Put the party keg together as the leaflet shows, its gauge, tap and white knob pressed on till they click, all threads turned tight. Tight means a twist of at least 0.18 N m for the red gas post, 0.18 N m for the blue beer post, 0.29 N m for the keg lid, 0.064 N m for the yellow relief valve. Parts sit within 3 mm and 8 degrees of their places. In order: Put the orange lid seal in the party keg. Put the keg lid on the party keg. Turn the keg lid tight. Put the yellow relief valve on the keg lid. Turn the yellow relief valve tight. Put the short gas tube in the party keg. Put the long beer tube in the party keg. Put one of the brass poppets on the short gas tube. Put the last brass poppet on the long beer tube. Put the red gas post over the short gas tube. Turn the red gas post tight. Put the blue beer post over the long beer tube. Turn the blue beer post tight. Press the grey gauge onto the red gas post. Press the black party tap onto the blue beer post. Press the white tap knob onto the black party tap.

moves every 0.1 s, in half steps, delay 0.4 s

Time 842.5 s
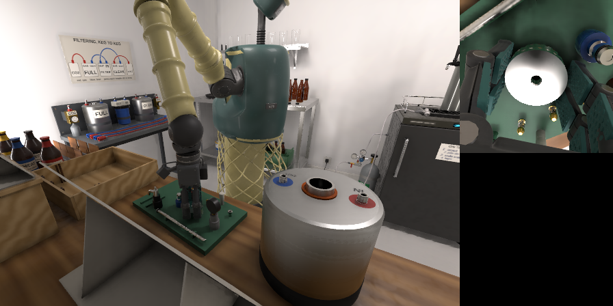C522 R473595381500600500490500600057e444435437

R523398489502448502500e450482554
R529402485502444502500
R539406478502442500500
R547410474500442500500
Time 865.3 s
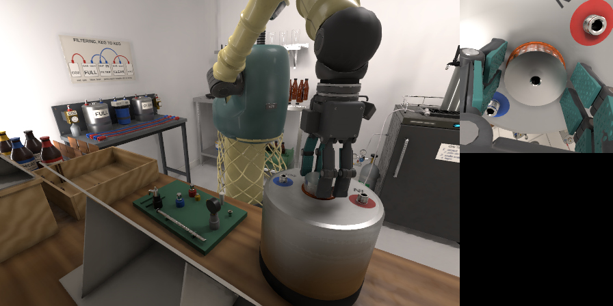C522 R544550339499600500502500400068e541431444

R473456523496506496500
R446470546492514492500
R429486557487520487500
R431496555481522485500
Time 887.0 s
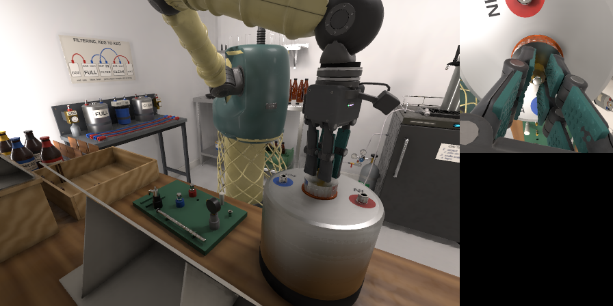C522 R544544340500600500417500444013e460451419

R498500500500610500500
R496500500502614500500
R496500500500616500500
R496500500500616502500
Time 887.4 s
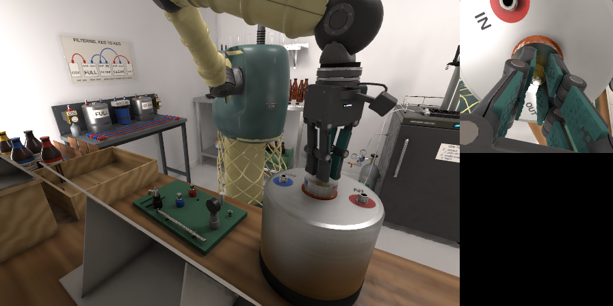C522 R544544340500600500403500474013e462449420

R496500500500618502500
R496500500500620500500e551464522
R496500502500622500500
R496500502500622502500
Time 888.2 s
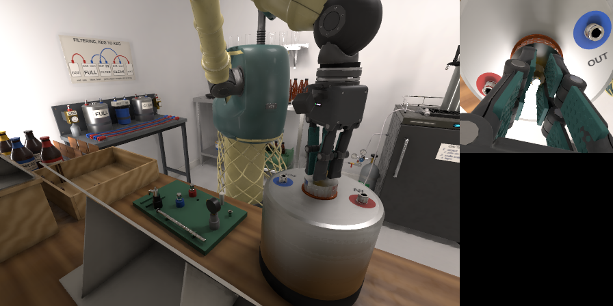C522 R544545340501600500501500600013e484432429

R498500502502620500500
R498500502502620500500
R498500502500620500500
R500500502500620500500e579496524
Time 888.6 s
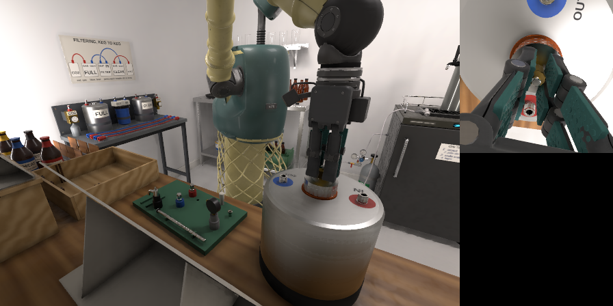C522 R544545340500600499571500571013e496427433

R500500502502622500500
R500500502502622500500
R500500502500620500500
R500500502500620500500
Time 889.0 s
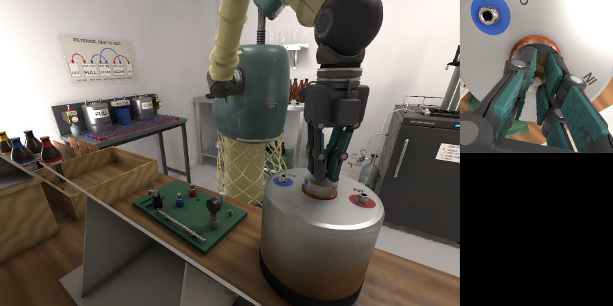C522 R544545340500600500599499490013e513425438

R502500502500620500500
R502500502500618500500
R502500502500618500500
R502500502500608500500
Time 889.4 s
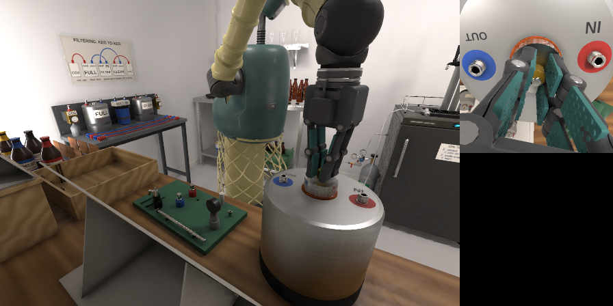C522 R543545340500600500543500410013e534427444

R502500502500564500500
R502500502500522500500
hold
hold
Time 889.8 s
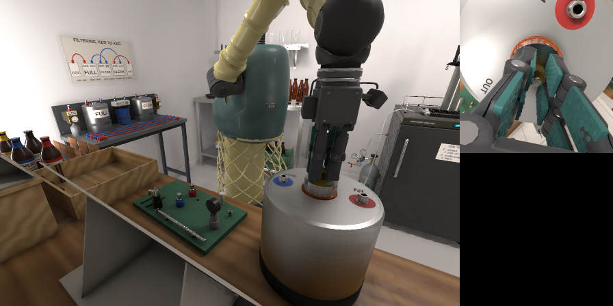C522 R543545340500600500460500408013e549433447

R502500502500498500510
hold
hold
hold
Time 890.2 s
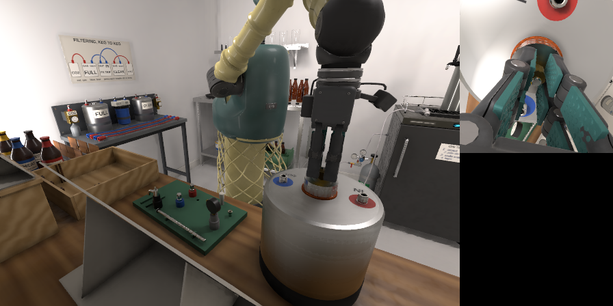C522 R543545340500600500451500413013e551434448

R500500500500488500500
R500498500500446500500
R498496500500404500500
R496496500500384500500
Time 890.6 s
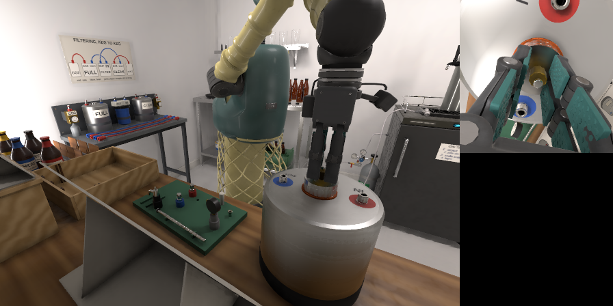C522 R544545340500600500451500413023e551434448

R498500500500382500500
R502498500500382500500
R502498500500380502500
R498498500500382502500
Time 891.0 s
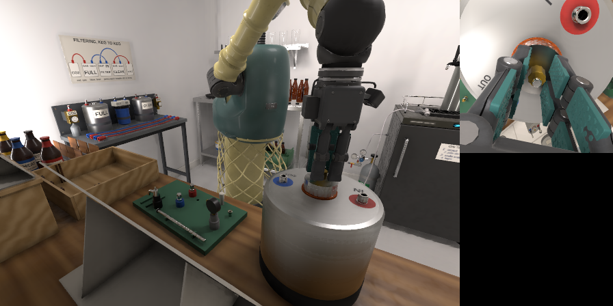C522 R543544340500600500499500400023e545431446

R498500500500382500500
R500500500500382500500
R500500502500382500500
R500498502500382500500
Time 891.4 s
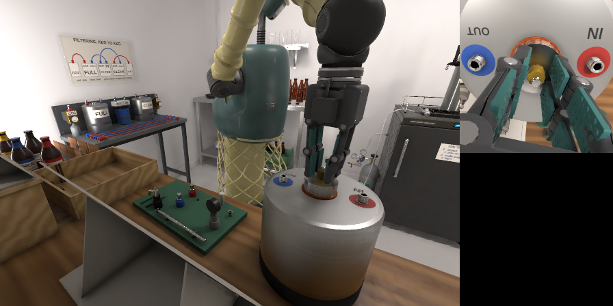C522 R544544340499600500577500437023e529426443

R500498500500382500500
R498500500500382500500
R500502500500382502500
R500500500500382502500e423526473
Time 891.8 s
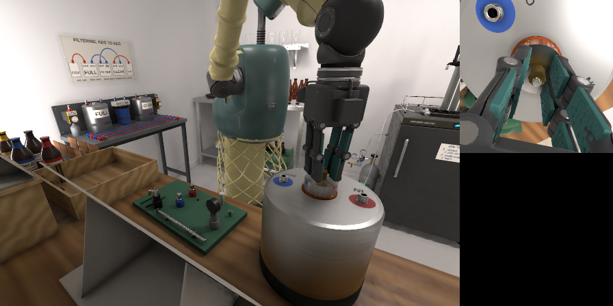C522 R544544340500600500595500531023e507425437

R500498500500382500500
R498500502500382500500
R500502502500382500500
R502500502500382500500
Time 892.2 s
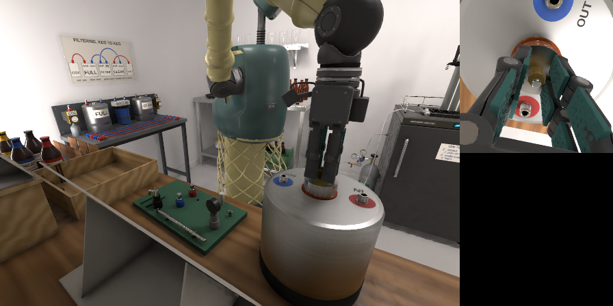C522 R544545340499600500546501589023e495427433

R500500500500382502500
R500500500500384502500
R500500500502386500500e451544478
R500502502502388500500
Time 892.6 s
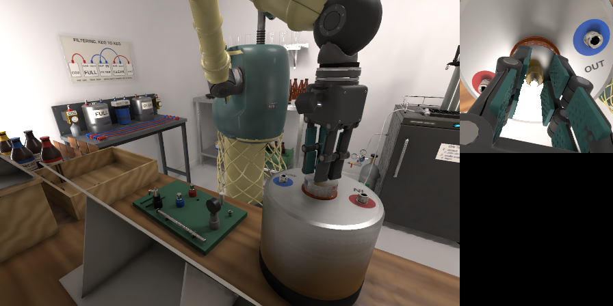C522 R544544340500600500459500591023e479434427

R500500500500388500500
R502500502500390500500
R502500502500394500500e467538484
R502500502500426500500
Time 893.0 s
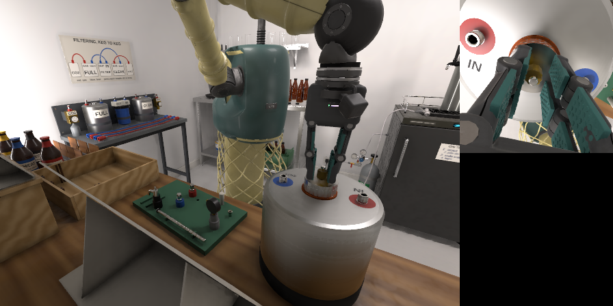C522 R544544340500600500404500527023e469442423

R500500500500468500500
hold
R502498502500500500500
R500498500500500500484
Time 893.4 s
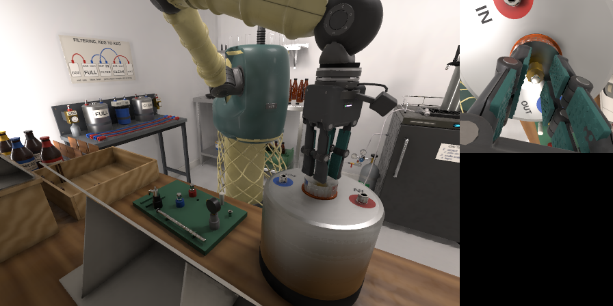C522 R544544340500600500413500451023e461450419

hold
hold
hold
R496500502500502500500
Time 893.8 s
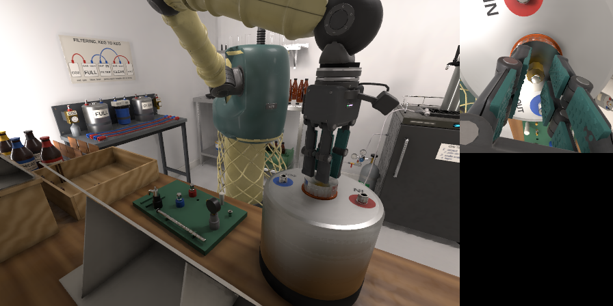C522 R544544340500600500417500444019e460452419

R496500502500532500500
R496502502500576500500
R496502502500604500500
R496502500502612502500e533466514
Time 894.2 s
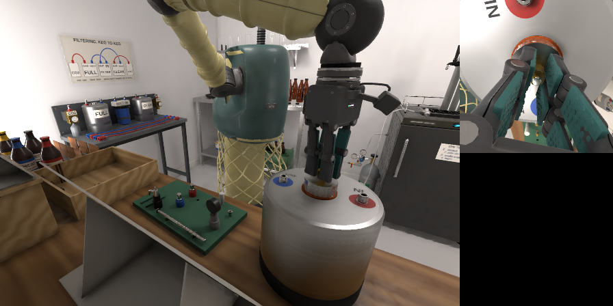C522 R544544340500600500417500445013e460452419

R496502500502614502500
R496502500500616500500
R496502502500616502500
R496502500500618502500
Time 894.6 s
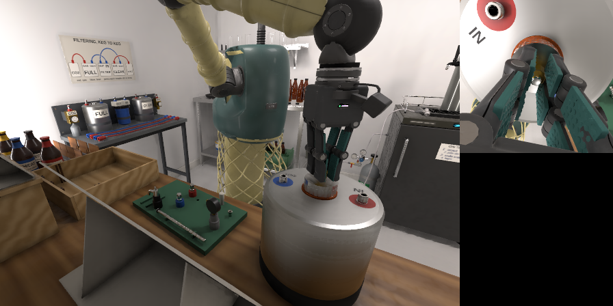C522 R544544340501600500400501498013e463447421

R496502500500620502500e553464522
R496502502500620500500
R496502502502622500500
R496502502502620502500
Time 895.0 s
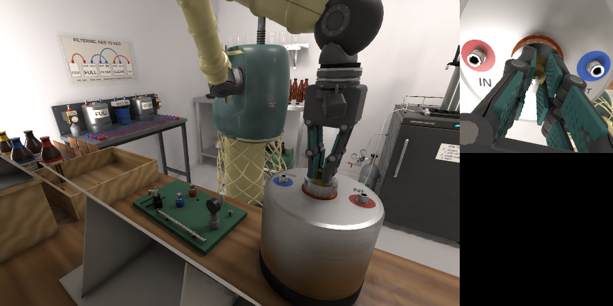C522 R544545340501600500433500574013e472439424

R498502502502622502500
R498502502500622502500
R498502502502620502500
R498502502502620500500
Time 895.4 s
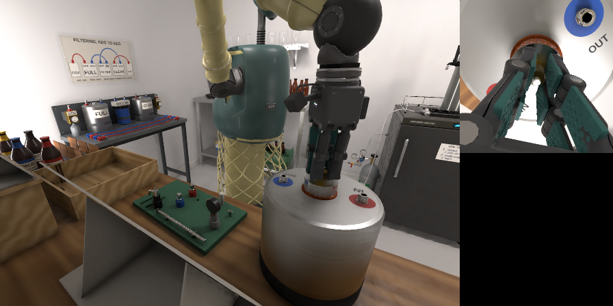C522 R544545340501600500515500599012e484432429

R498502502500620500500
R498502502500620500500
R498502502502620500500
R500502502502620500500
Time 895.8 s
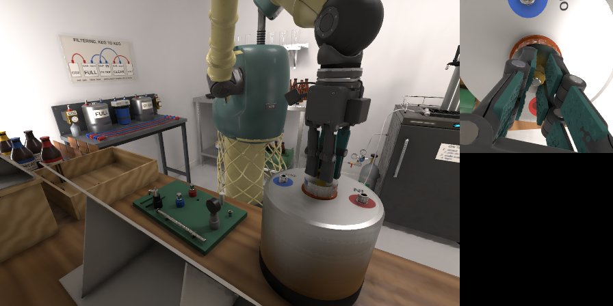C522 R544545340500600500587500550012e500426434

R500502502500622500500
R500502502500622500500
R500502502500622500500
R500502502500622500500
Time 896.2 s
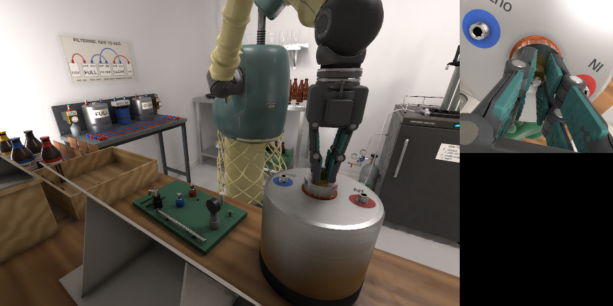C522 R544545340500600500589500454012e522425441

R500502502500620500500
R500502502500620500500
R500502502500604500500
R502502502500556500500
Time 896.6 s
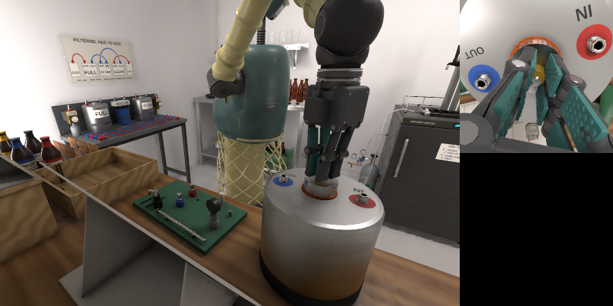C522 R543545340500600500519500402012e539429445

hold
hold
R500502502500502500511
hold
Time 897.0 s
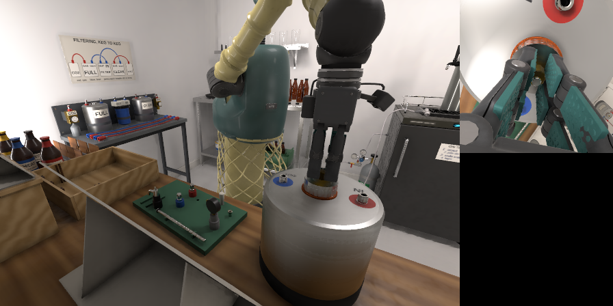C522 R543545340500600500454500411012e550433447

hold
hold
R500498500500496498500
R500498500500460500500
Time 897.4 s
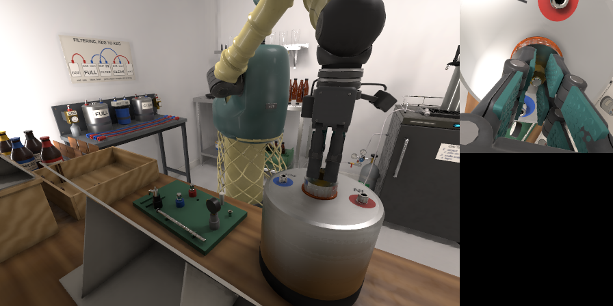C522 R543545340499600500451500413024e551434448

R500498500500414500500
R500498500500388500500
R498498500500382500500
R500498500500382500500
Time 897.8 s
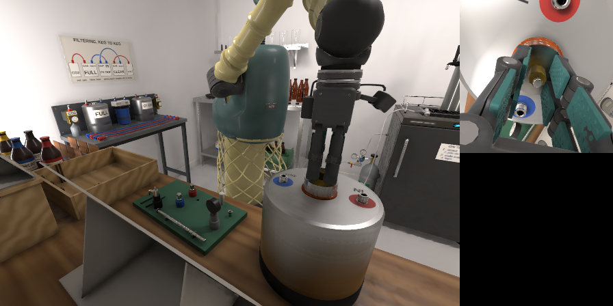C522 R543545340500600500462500407023e549433447

R500498500500380500500
R500498500500380500500
R500498500500380500500
R500498502500382500500
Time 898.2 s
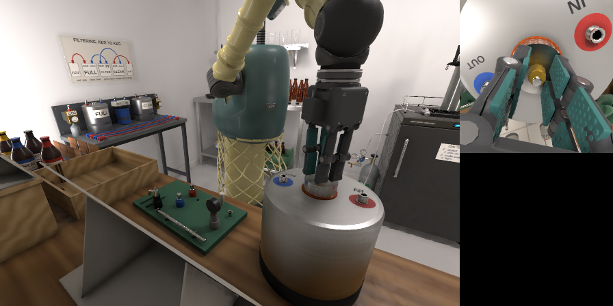C522 R543545340500600500535500406023e538428445

R500500502498382500500e413498476
R500500500498382500500
R498500500500382502500
R500500500500382502500
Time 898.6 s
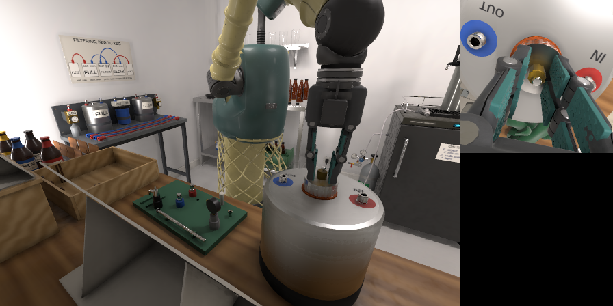C522 R544545340500600500595500470023e521425440

R500500500500382500500
R500498500500382500500
R498500500500382500500
R500500502500382500500
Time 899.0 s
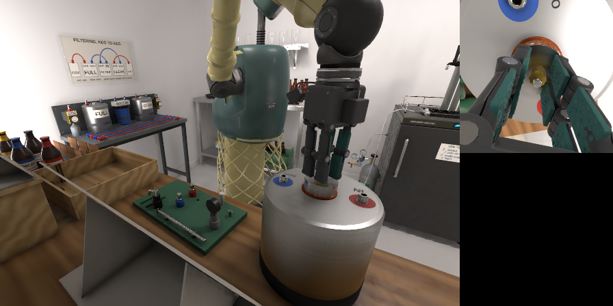C522 R543545340499600500583501555023e503426435

R500502502500382500500
R500500502500382502500e435538473
R500500500500380502500
R500500500500384500500
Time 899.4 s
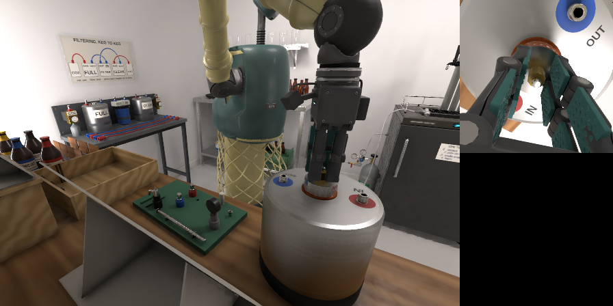C522 R543545340500600500509500600023e488430430

R502500500500386500500
R500500502500386500500
R500500502500386500500
R500502502502390500500e463542482
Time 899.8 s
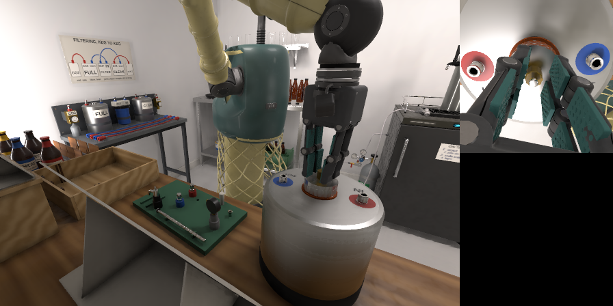C522 R543545340500600500428500570023e474438425

R502500500500390500500
R502502500500412500500
R500500502500454500500
hold
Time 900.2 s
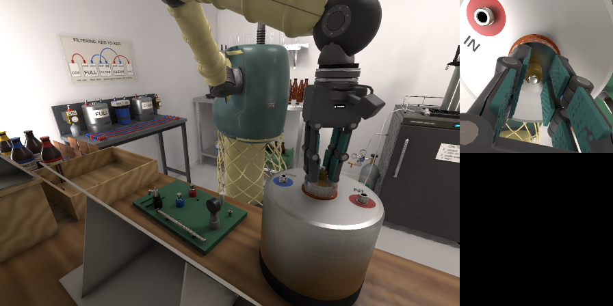C522 R544545340500600500400500492023e465446421

hold
R502498500
hold
R502500500500500500484
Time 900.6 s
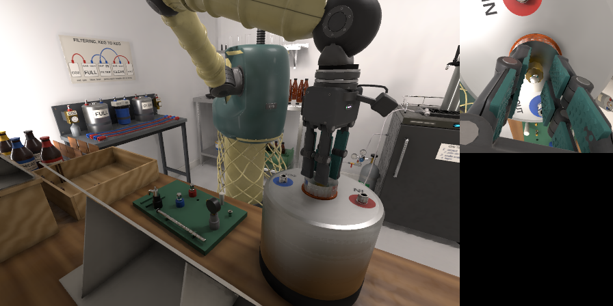C522 R544545340500600500417500444023e460452419

hold
hold
R496498500
R496498502500506500500
R496498502500542502500
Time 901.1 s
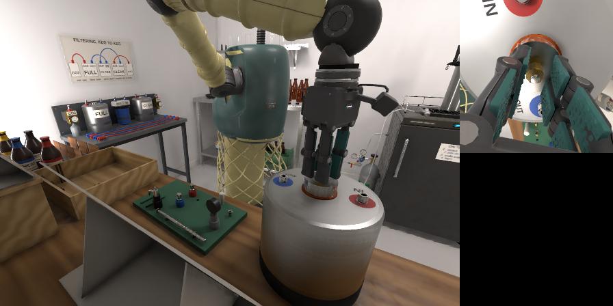C522 R544545340500600500417500444020e460452418

R496500500500584502500e520478509
R496500500500606500500
R496502500500612500500
R496502500500610502500
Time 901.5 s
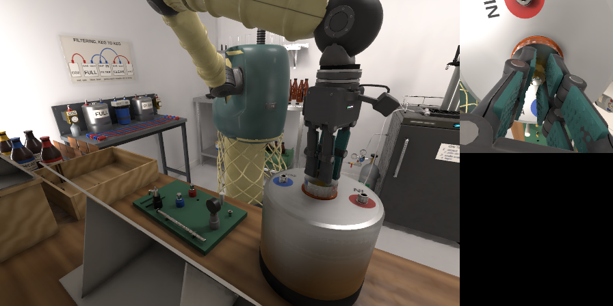C522 R544545340501600500416501445013e460452419

R496502500500612502500
R496502500500612500500
R496502500500612500500e543466518
R496502500500610502500
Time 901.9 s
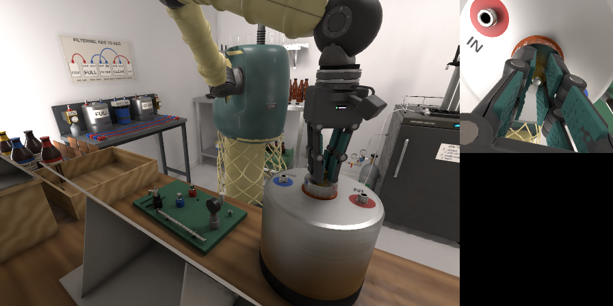C522 R544545340501600500403501523013e468444422

R496502500502612502500
R496502500500612500500
R496502500500612502500
R496502500502612502500
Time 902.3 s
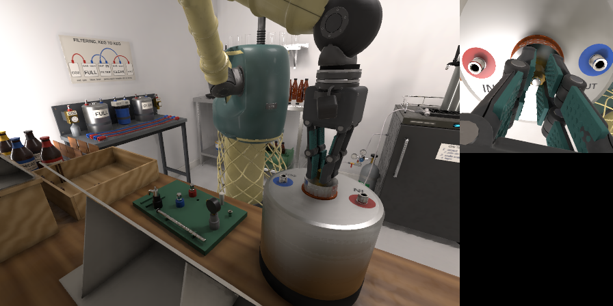C522 R544545340501600500450501587013e477436426

R496502502500610502500
R496502502500612502500
R496500502502612500500
R498500502502610500500
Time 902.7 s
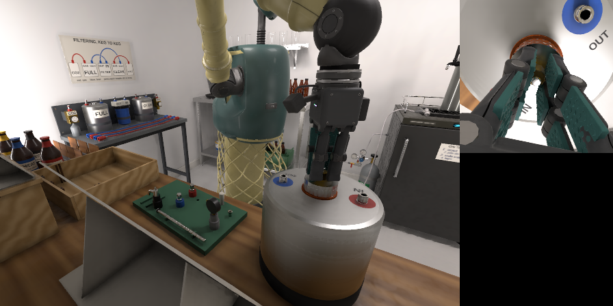C522 R544545340501600500520500598013e487431429

R498500502500610502500
R498500502500610502500e573496521
R498502502502610500500
R498502502502610500500
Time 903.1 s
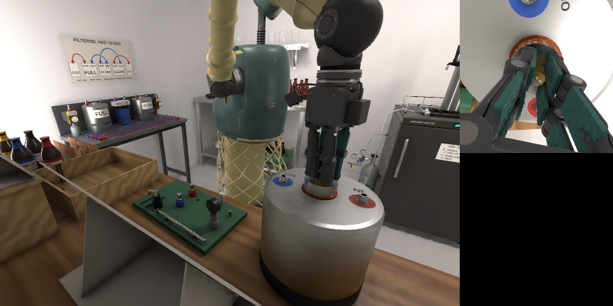C522 R544545340501600500586499552013e501426434

R500502502500612500500
R500502502500612500500
R500502502500606500500
R500502502500582500500
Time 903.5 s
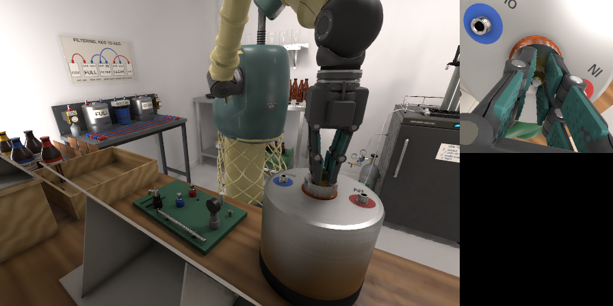C522 R544545340501600500596499473013e516425439

R500502502500554500500
R500502502500538500500
R500502502500532500500
R500500500500496500500
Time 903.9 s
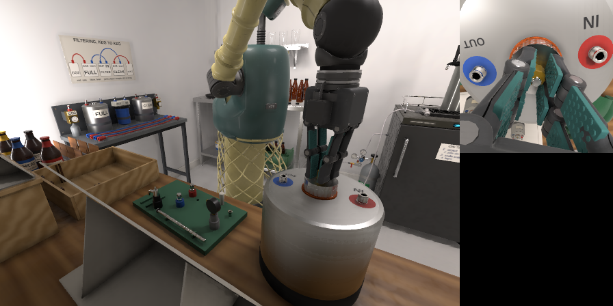C522 R543545340500600500540500408013e535427444

hold
hold
hold
hold
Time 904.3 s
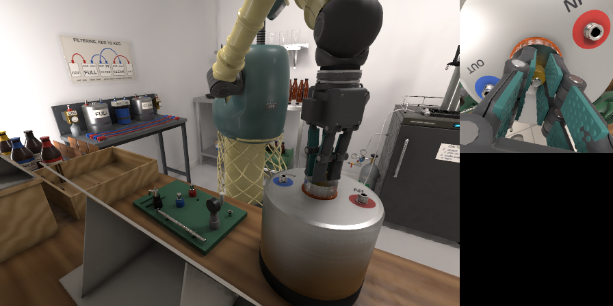C522 R543545340500600499516499401013e538429445

R500500500500500500517
hold
hold
hold
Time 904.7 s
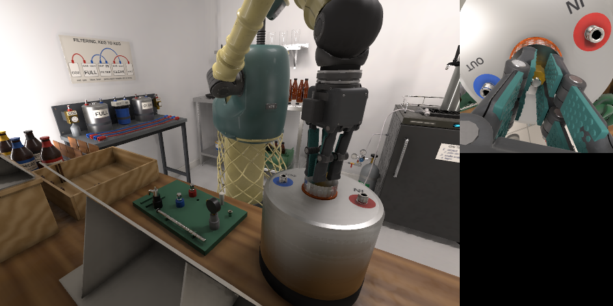C522 R543545340500600500523500403013e537428444

R500496502
R500478502
R498456502500500498500
R483446517499510488500
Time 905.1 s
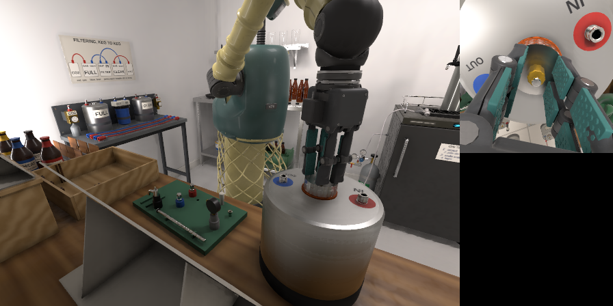C522 R543545340500600500523500403030e537428444

R464454534495522478500
R450480544491530468500
R446508546486532461500
R448530544482534461500
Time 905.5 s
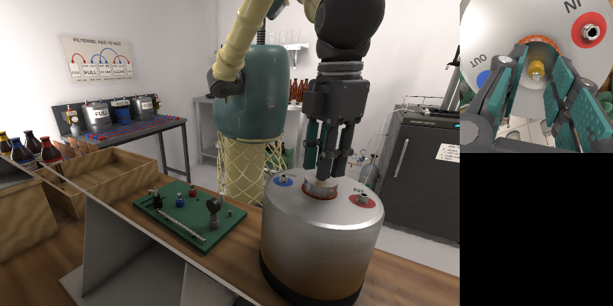C522 R543541340501600500523500403030e536426446

R450536542480534463500e357460518
R458534538483530467500e357476510
R463532532487524473500e360492502
R467532527489522477500
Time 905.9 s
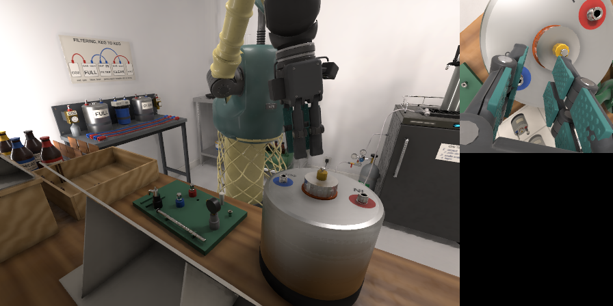C522 R534537348521597490502490401030e518413453

R469532525491522480500
R471530525495520482500
R471532525499520484500
R473534525501522484500
